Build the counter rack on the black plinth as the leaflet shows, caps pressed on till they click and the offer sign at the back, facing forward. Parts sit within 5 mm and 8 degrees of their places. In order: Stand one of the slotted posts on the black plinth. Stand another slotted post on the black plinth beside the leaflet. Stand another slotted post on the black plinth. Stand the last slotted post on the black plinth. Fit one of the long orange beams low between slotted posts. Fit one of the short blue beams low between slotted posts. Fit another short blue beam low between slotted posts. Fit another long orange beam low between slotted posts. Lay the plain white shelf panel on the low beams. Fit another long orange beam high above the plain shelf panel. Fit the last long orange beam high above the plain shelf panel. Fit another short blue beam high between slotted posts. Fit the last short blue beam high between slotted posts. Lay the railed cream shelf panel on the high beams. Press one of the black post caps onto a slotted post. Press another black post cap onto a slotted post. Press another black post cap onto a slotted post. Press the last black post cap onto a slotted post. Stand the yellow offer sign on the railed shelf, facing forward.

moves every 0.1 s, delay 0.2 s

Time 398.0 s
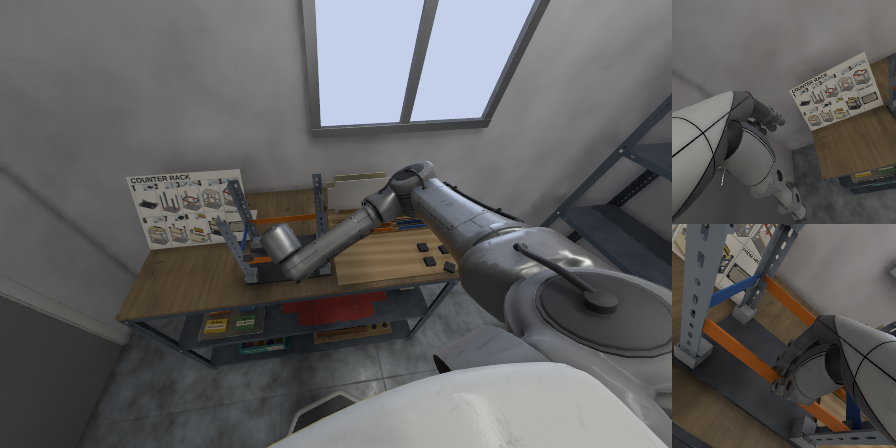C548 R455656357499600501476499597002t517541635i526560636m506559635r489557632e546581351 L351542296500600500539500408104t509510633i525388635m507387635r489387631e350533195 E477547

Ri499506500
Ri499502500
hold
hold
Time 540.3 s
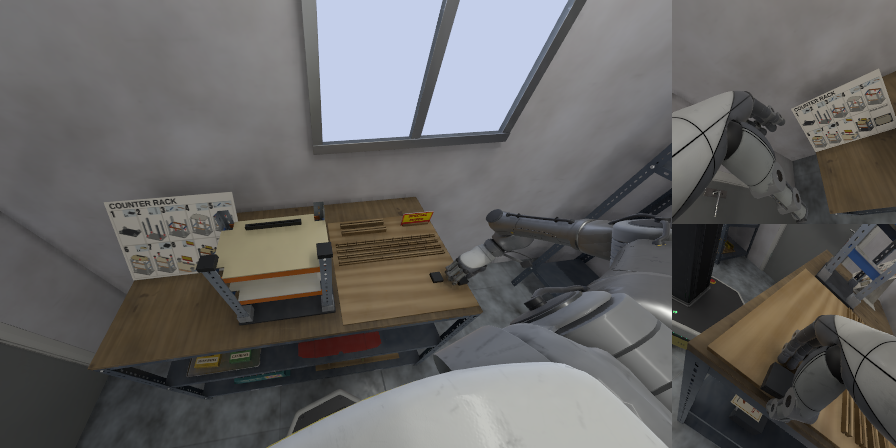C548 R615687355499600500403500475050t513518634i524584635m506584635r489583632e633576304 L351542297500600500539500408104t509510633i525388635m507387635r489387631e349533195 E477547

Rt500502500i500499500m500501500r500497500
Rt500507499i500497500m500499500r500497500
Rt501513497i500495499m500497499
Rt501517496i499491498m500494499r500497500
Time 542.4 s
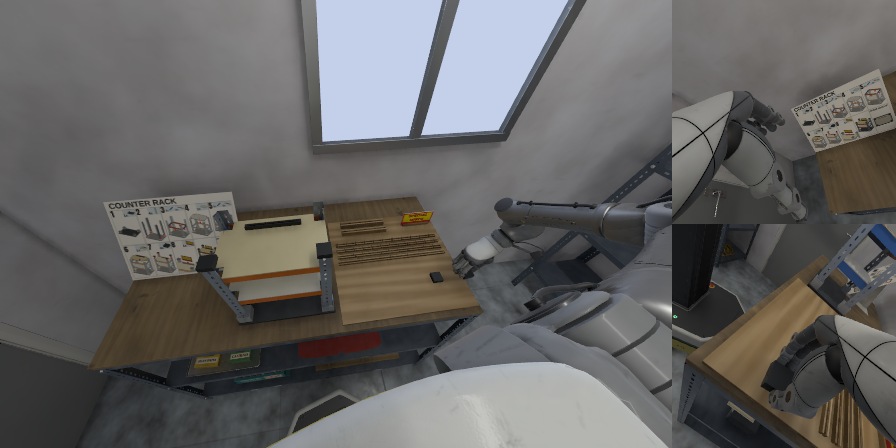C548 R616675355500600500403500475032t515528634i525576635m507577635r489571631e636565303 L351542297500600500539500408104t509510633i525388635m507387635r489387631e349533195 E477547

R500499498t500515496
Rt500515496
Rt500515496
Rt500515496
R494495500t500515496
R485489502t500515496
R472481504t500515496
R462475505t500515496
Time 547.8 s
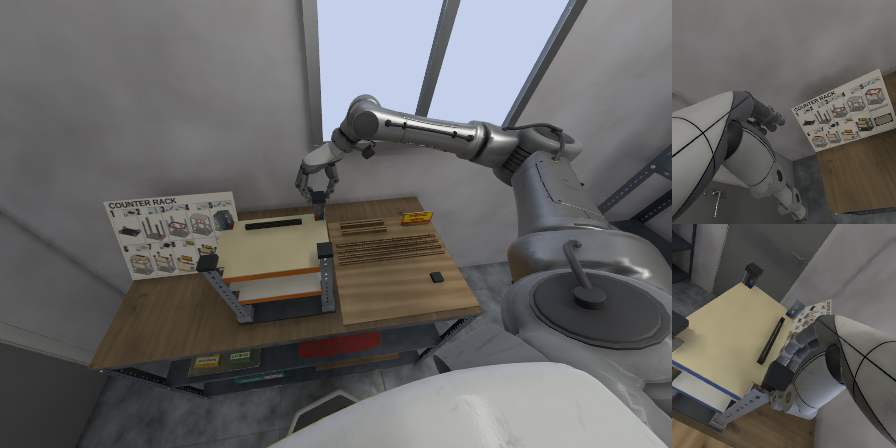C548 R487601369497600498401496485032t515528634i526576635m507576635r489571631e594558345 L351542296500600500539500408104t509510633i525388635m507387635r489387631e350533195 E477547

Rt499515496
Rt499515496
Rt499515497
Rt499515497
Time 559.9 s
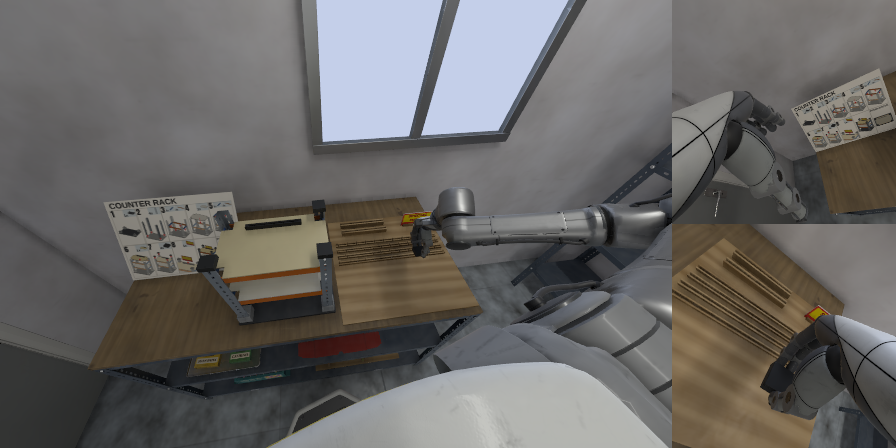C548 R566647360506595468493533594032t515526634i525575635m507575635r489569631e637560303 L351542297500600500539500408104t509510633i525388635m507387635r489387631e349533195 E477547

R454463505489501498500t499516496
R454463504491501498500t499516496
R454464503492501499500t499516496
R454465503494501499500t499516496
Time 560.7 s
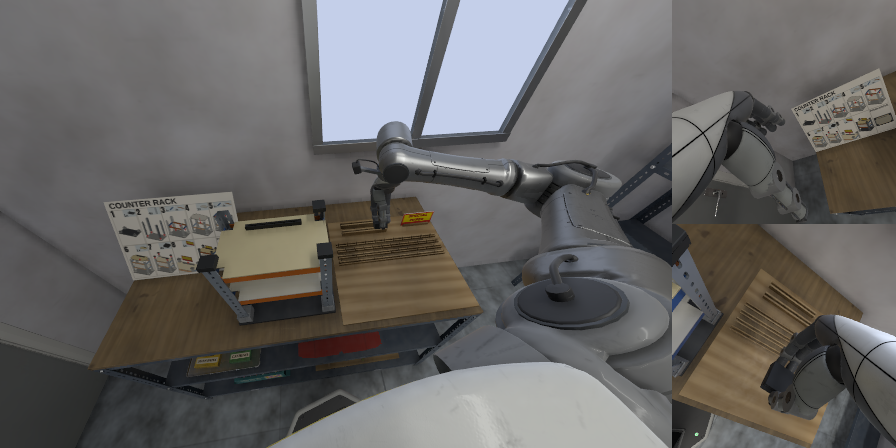C548 R529617362509584446499554584032t515526634i525575635m507575635r489569631e611569333 L351542296500600500539500408104t509510633i525388635m507387635r489387631e350533195 E477547

R451469500503500501500t499516496e460471527
R451470500505499502500t499516496e458474524
R451472499506499502500t499516496e457474521
R450474498507499502500t499516496e457478518
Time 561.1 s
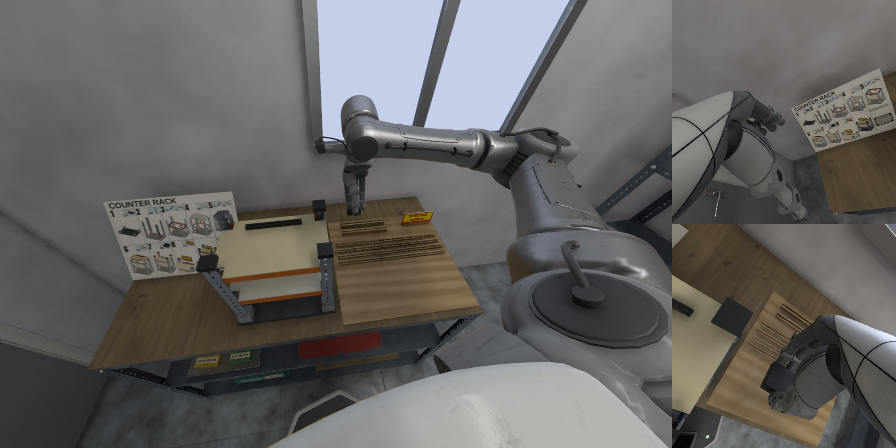C548 R511606362509584447499553585032t515526634i525575635m507575635r489569631e594559345 L351542296500600500539500408104t509510633i525388635m507387635r489387631e350533194 E477547

R449475498509498503500t499516496e454483516
R448477497511498503500t499516496e453489514
R448479497512498503500t499516496e453479510
R448482496512498503500t499516496e452479508 Le499502504
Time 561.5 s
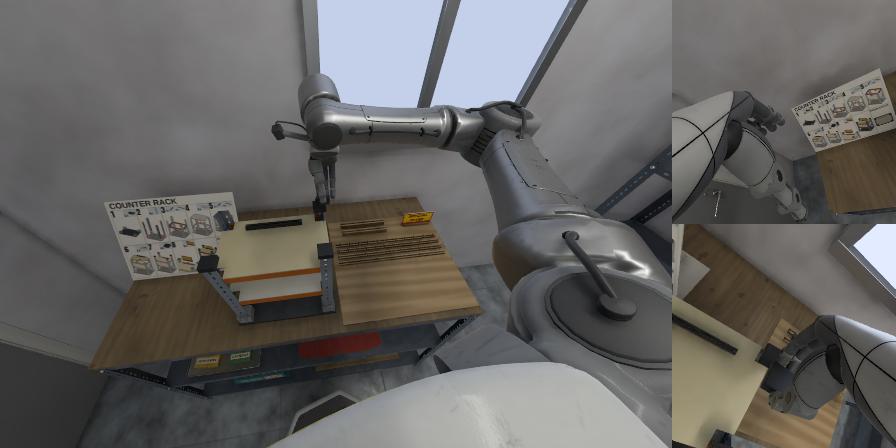C548 R487595362508590458495543590032t515526634i525575635m507575635r489569631e577550353 L351542296500600500539500408104t509510633i525388635m507387635r489387631e350533194 E477547

R447484496513497504500t498516496e450486505
R446486495514497504500t498516496
R446491494515497504500t498516496
R445494494515497504500t498516496
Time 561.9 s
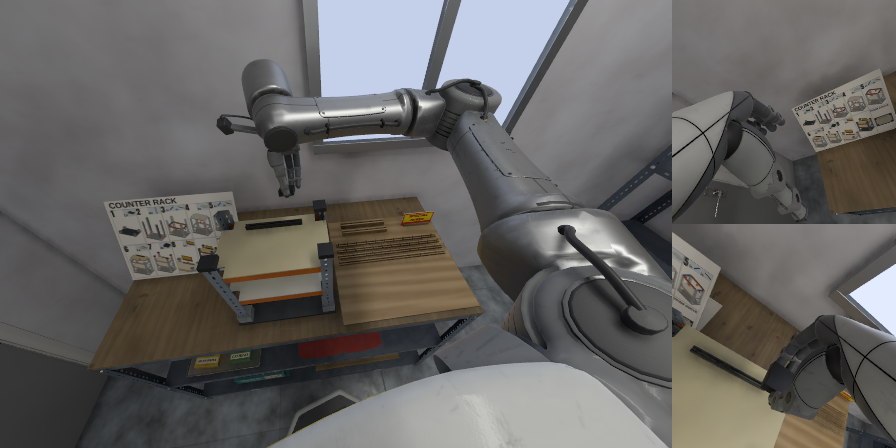C548 R465588362506596474490526596032t515526634i525575635m507575635r489569631e557542356 L351542296500600500539500408104t509510633i525388635m507387635r489387631e350533194 E477547

R446498494514497504500t498516496
R448503494512498504500t498516496
R452508494510498503500t498516496
R462513496506499502500t498516496e463506491
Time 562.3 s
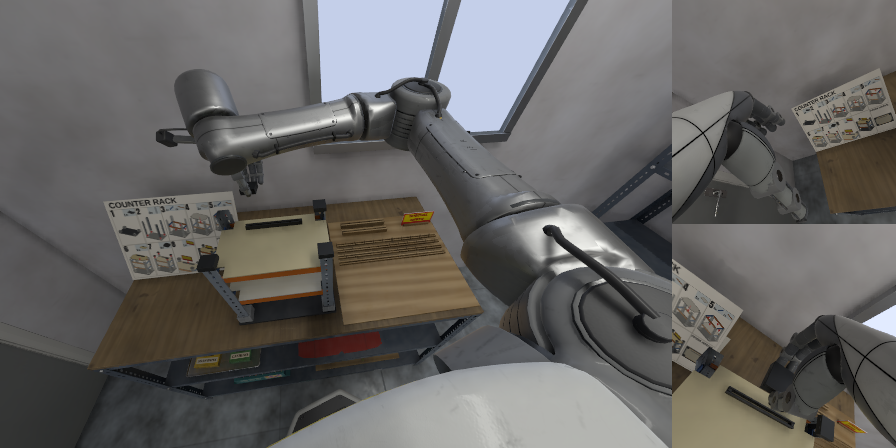C548 R442586360502600494486507599032t515526634i525575635m507575635r489569631e536541355 L351542296500600500539500408104t509510633i525388635m507387635r489387631e350533195 E477547

R473516497t498515496
R487519499t498515496
R498521499t498516496
R503514500t498516496
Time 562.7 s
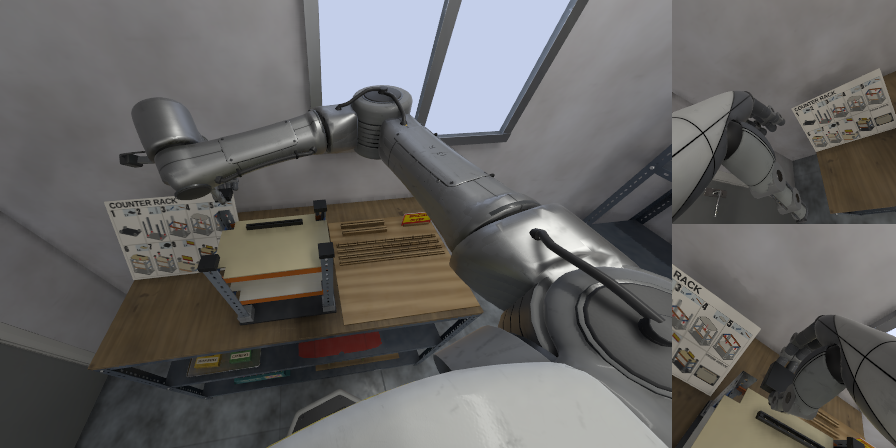C548 R427592359501600501485500599032t515526634i525575635m507575635r489569631e520543352 L351542296500600500539500408104t509510633i525388635m507387635r489387631e351533195 E477547

Rt498516496
Rt498516496
Rt498516496
Rt498516496
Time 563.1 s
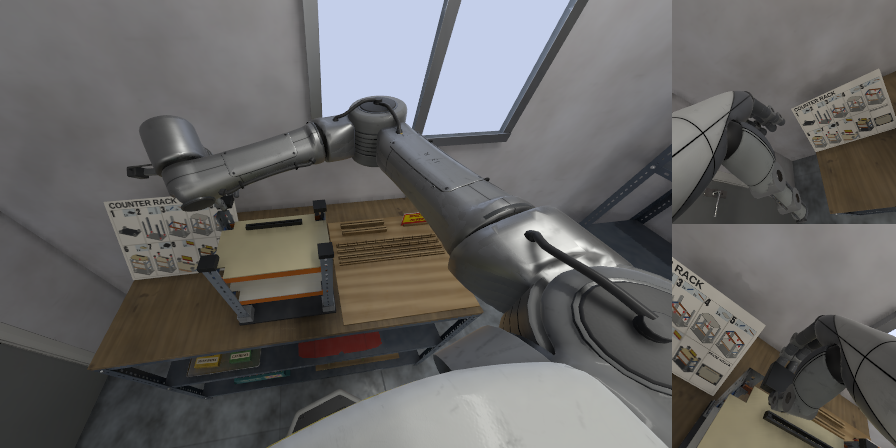C548 R426597359500600501485499599032t515526634i525575635m507575635r489569631e519547351 L351542296500600500539500408104t509510633i525388635m507387635r489387631e350533194 E477547

Rt497516496
Rt497516496
R503500500t497516496
Rt497516496
Rt497516496
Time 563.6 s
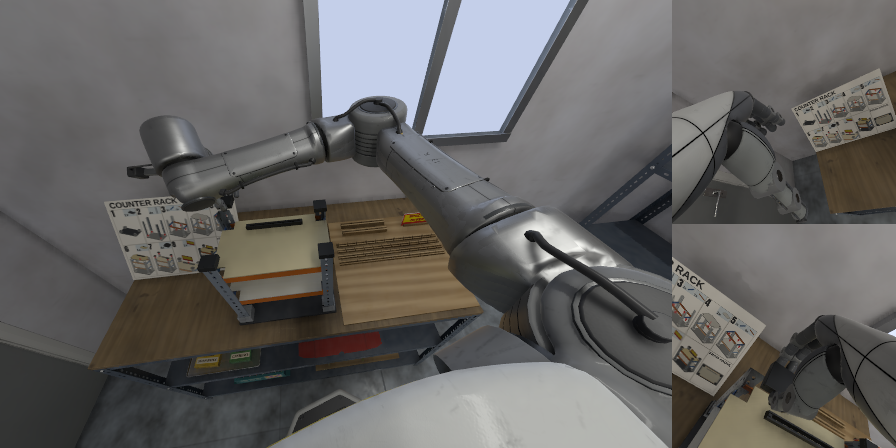C548 R426597359500600501485499599032t515526634i525575635m507575635r489569631e519547351 L351542296500600500539500408104t509510633i525388635m507387635r489387631e351533195 E477547

Rt497516496
Rt497516496
R498501499501500501500t497516496
R492504499t497516496
R488508499t497516496
R488510498t497516496
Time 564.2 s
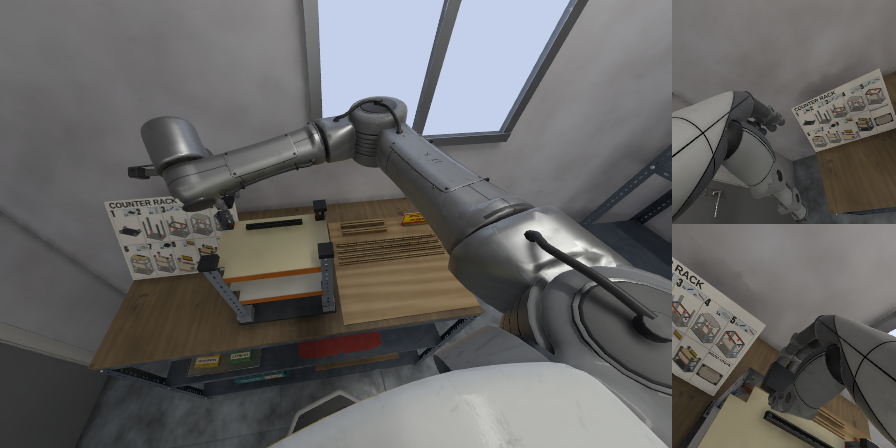C548 R426597359500600501485499599032t515526634i525575635m507575635r489569631e519548351 L351542296500600500539500408104t509510633i525388635m507387635r489387631e350533195 E477547

R492512498500501501500t497515496
R497512499t497515496
R501509500t497516496
Rt497516496
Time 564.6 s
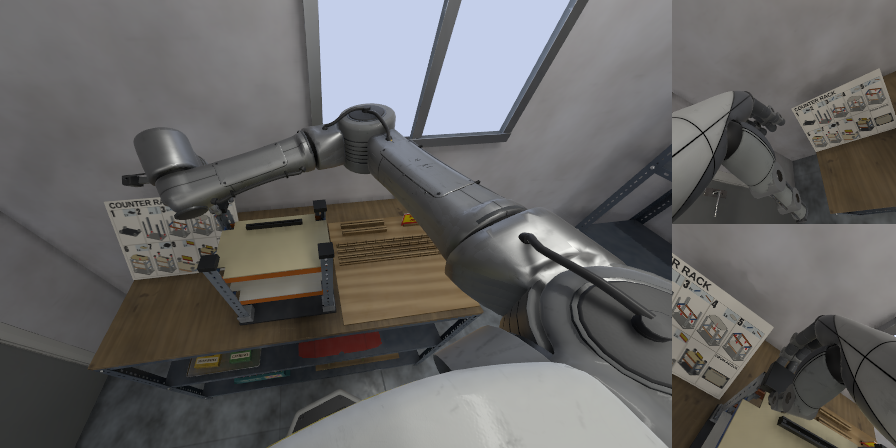C548 R421601359500600501485499599032t515526634i525575635m507575635r489569631e514551349 L351542296500600500539500408104t509510633i525388635m507387635r489387631e351533195 E477547

Rt497516496
Rt496516496
Rt496516496
R501501499t496516496
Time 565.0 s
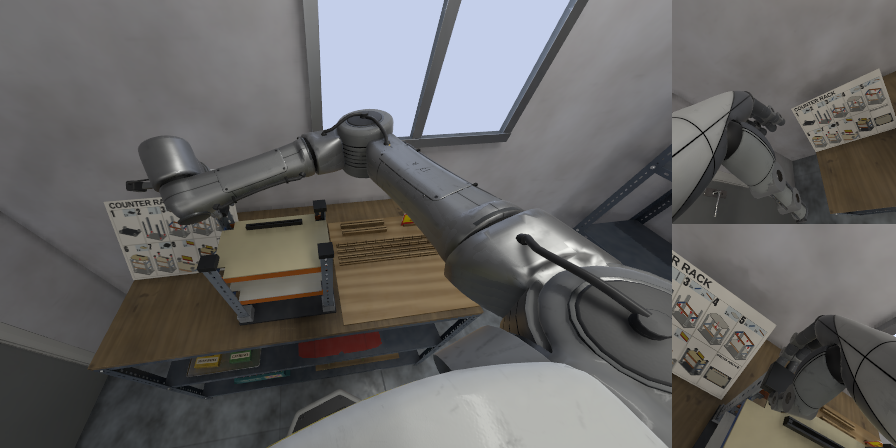C548 R421604359499600501486499599032t515526634i525574635m507575635r489569631e514552349 L351542296500600500539500408104t509510633i525388635m507387635r489387631e350533194 E477547

R501502499t496516496
R502504499500500499500t496516496
R502506499t496516496
R502507499t496516496
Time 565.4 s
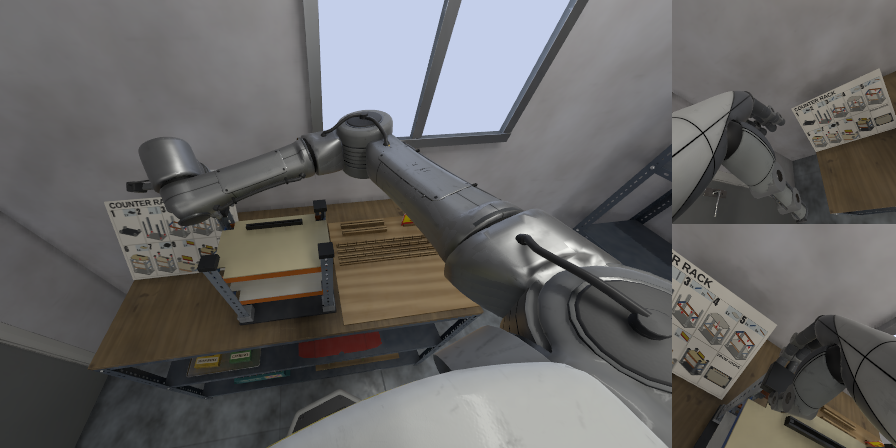C548 R421605359499600501486499599032t515526634i525574635m507575635r489569631e514553349 L351542296500600500539500408104t509510633i525388635m507387635r489387631e351533195 E477547

R501506499t496516496
R501505499t496515496
R502505499t496515496e497502499
R502504499t496516496i500491498e498500499
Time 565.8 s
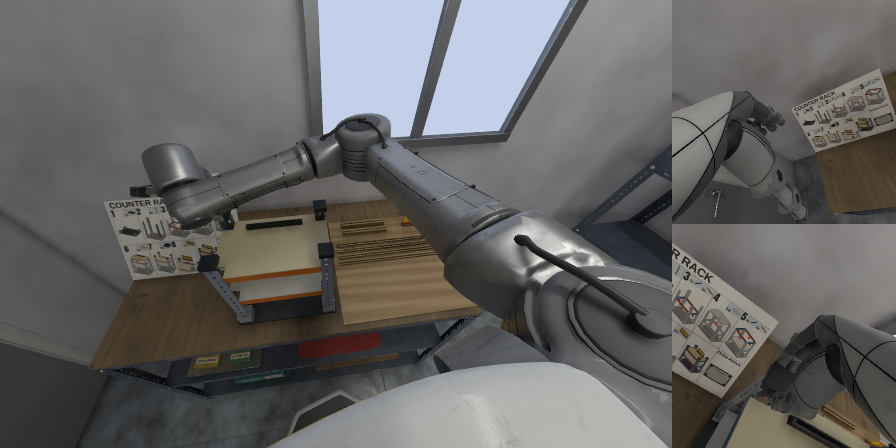C548 R421607359500600501486499599032t515526634i525574635m507575635r489569631e514554349 L351542296500600500539500408104t509510633i525388635m507387635r489387631e351533195 E477547

Rt496515496
Rt496515496
Rt496515496
Rt496515496
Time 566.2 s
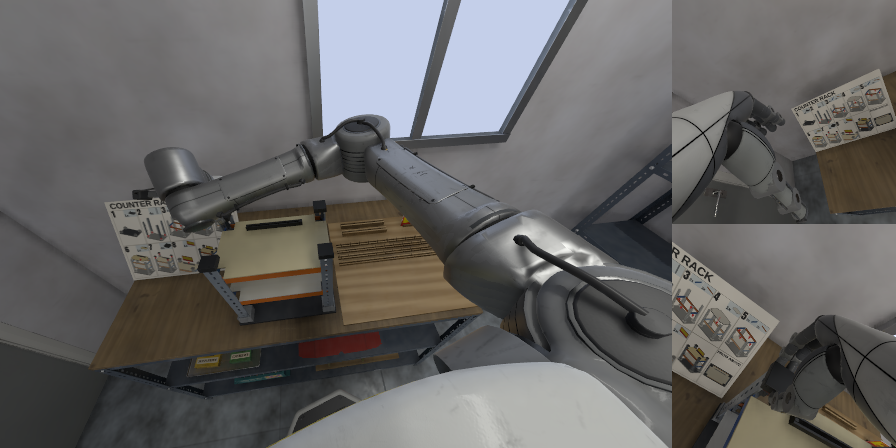C548 R420609359500600502486498599032t515526634i525574635m507574635r489569631e513555349 L351543296500600500539500408104t509510633i525388635m507387635r489387631e350533194 E477547

Rt496515497
R502500498t496515497
R502499498t496515497
R501498499t496516496
R501497499t496516496
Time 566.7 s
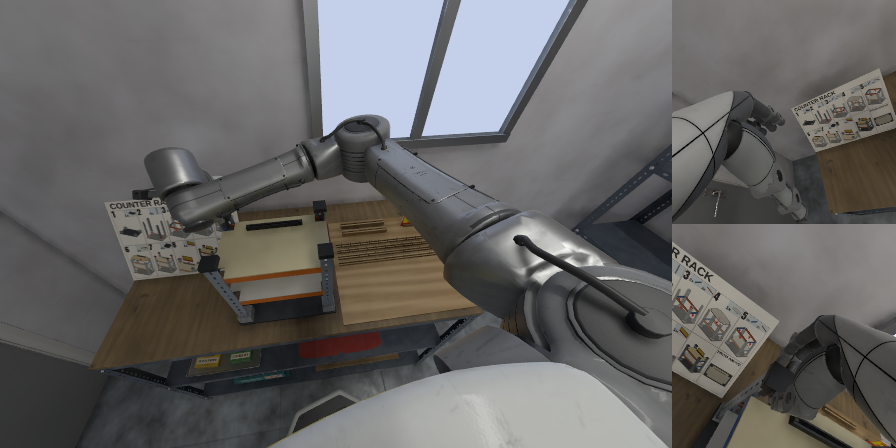C548 R421609359500600501486499599032t515526634i525574635m507574635r489569631e513555349 L351543296500600500539500408104t509510633i525388635m507387635r489387631e350533194 E477547

Rt496516496
Rt496516496
Rt496516496m500494498
Rt495516496
Rt498508498i499495499m500497499
Rt500499500i500499500m499500500
Ri500501500m500501500r500501500
hold
Rt500499500i500501500m500501500r500502500
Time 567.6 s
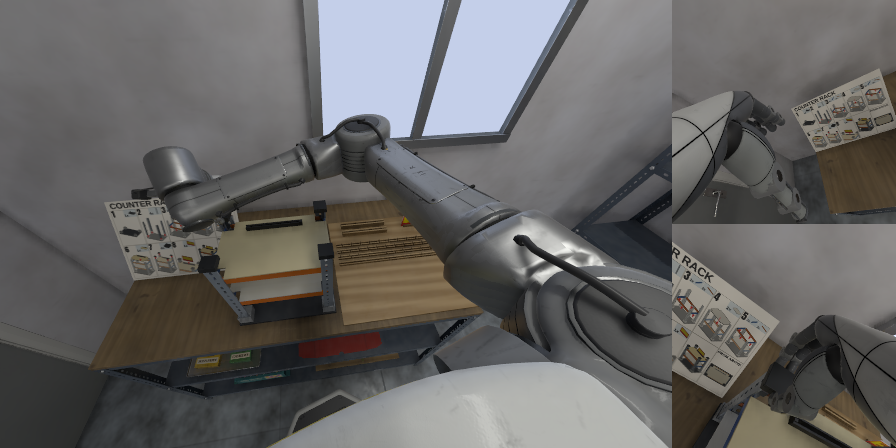C548 R421609359500600501486499599034t514525634i525575635m507575635r489569631e514555349 L351543296500600500539500408104t509510633i525388635m507387635r489387631e351533194 E477547

R502499499i500501500m500501500r500502500
Rt499496500i500505500m500505500r500505500
Rt499493500i500508500m500508500r500511500
Rr500512500
Rr500509500
Rt500499500
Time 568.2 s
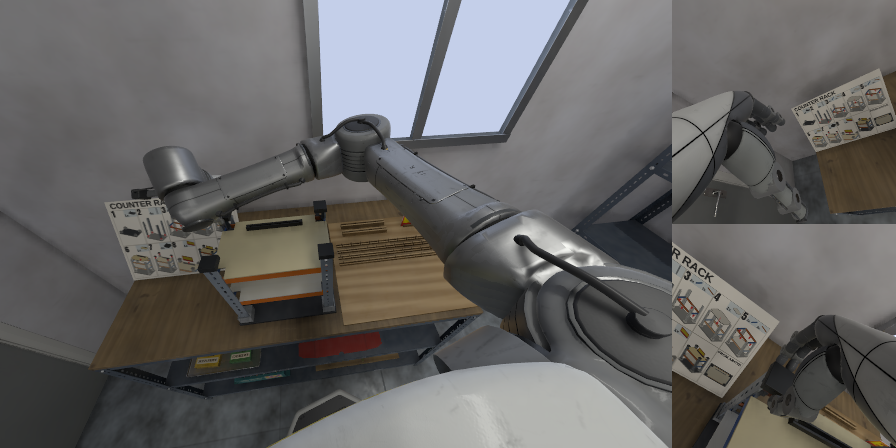C548 R421608359500600501485499599042t514522634i525580636m507579635r489574632e514554349 L351543296500600500539500408104t509510633i525388635m507387635r489387631e351533194 E477547

hold
R502494499
R502484499
R503478500
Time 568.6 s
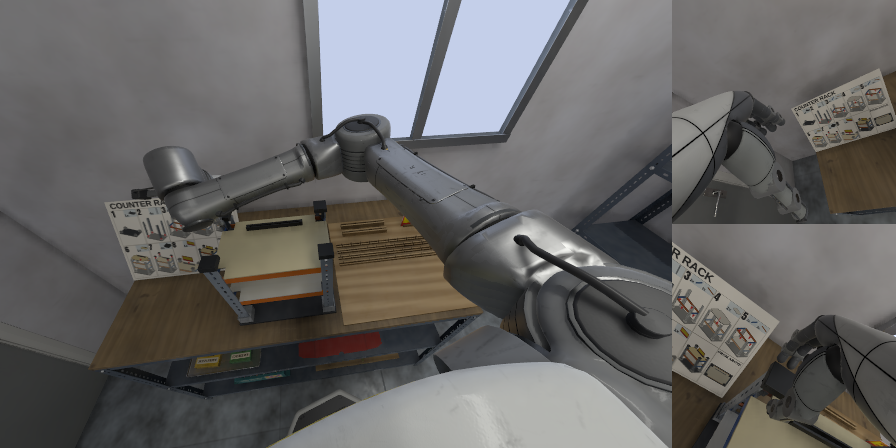C548 R421608359500600501485499599052t513517634i525585636m507585635r489585632e514555349 L351543296500600500539500408104t509510633i525388635m507387635r489387631e351533194 E477547

R505477501
R513485505499500500500t501504500i499496500m500496500r500496500
R525495511498500501500t501507500i499493500m500493500r500493500e523497509
R537506517497500501500t502510500i500490500m500490500r500490500e536502512
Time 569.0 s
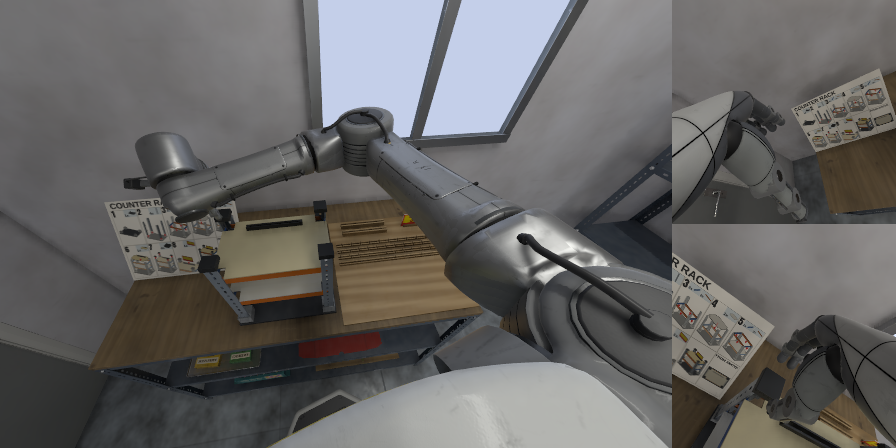C548 R421603359500600501486499599052t513517634i525585636m507585635r489585632e514551349 L351543296500600500539500408104t509510633i525388635m507387635r489387631e351533194 E477547

R546512522495500501500t502511500i500489500m500489500r500489500 Le499503504
R551513525494499502500t502510500m500493500
R553514525493499502500t500503500i500495500m500495500r500495500
R554517523493500502500t500503500i500496500m500496500r500496500
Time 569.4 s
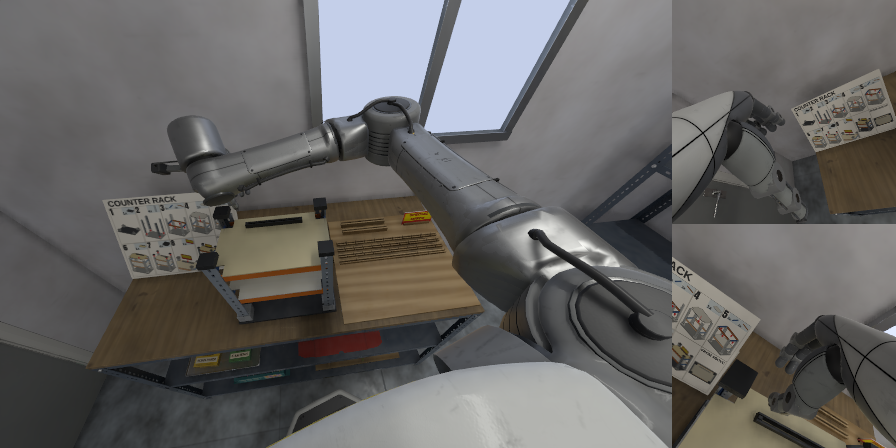C548 R434601366499600497485502599031t515527634i525574636m507574636r489575632e529549354 L352541296500600500539500408104t509510633i525388635m507387635r489387631e351532195 E477547

R553516523493500503500t500499500i500499500m500499500
R553517524493500503500t500505499i500496499m500498499
R553518524493500503500t500501500i500499500m500499500e552506495
R554517523494500504500i500499500m500499500
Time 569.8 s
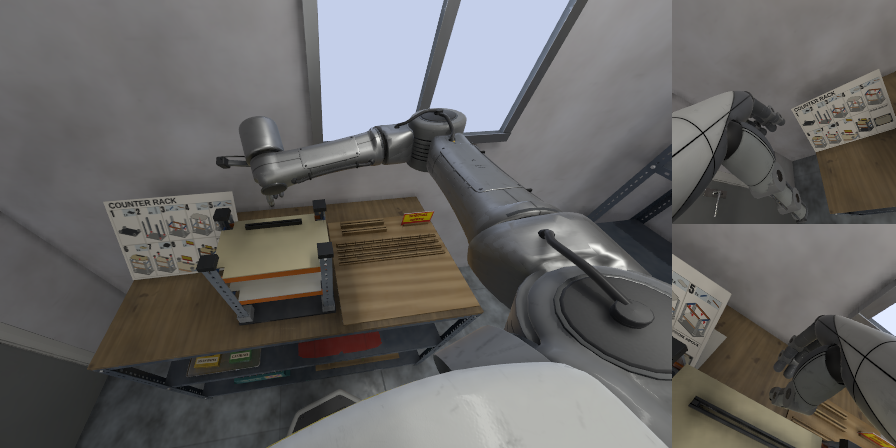C548 R454608375495599488484511598020t515532634i525568636m507568636r489568632e552555356 L351542296500600500539500408104t509510633i525388635m507387635r489387631e350532194 E477547

R554517522494501505500t500505499i500497499m500498499
R554517522495501505500t499500500i500500499m500499500
R554518522496501505500t500500501i500502500m500501500
R554518521497501505500e543502483
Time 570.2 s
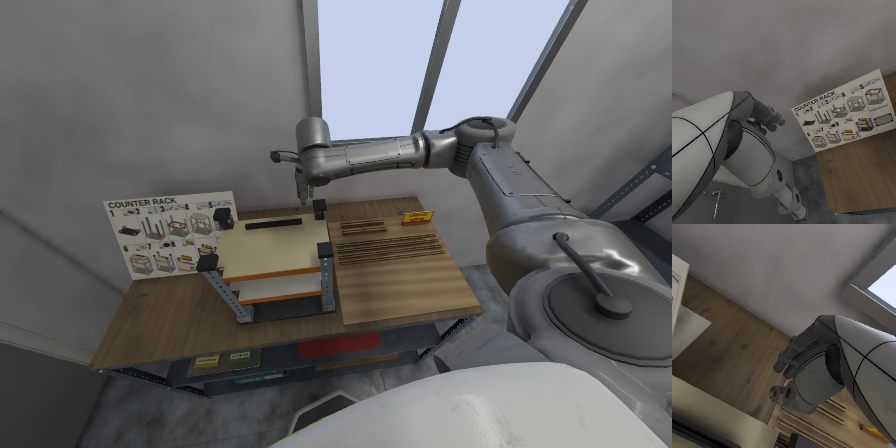C548 R473615384491597480483518597018t516533634i525567635m507567635r489568632e574557353 L351542296500600500539500408104t509510633i525388635m507387635r489387631e350532194 E477547

R554519520499502505500i500501501m500501500e540500482
R553518520502502503500
R553519519504502501500
R553518518505502499500
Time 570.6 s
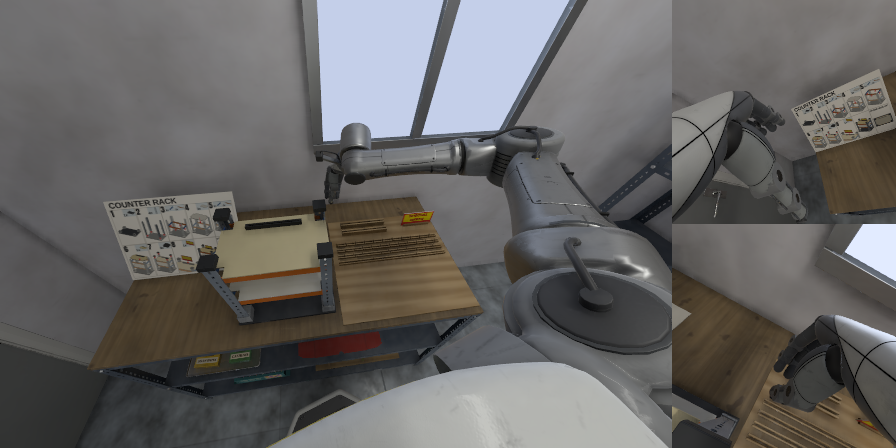C548 R497623394483595475484523596017t516534635i525568635m507568635r489568632e593558346 L351542296500600500539500408104t509510633i525388635m507387635r489387631e350532194 E477547

R552519517506502498500
R552519517507501497500
R552519517506501496500e519500486
R552519517506501496500e516501487
